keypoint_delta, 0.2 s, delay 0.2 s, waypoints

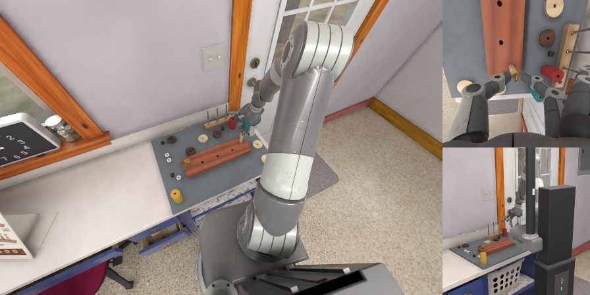R 119 734 621, -22 97 7, -41 -15 90, 19, tips 0 -23 176, 30 123 159, 0 20 178, -30 120 161. Base. Head -15 56. Camera 1662, 0 82 57, 100 0 0

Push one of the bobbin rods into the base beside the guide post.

R500484502498499500502502492t500501500i500503497m500501500r500505495 B500500500 E501500
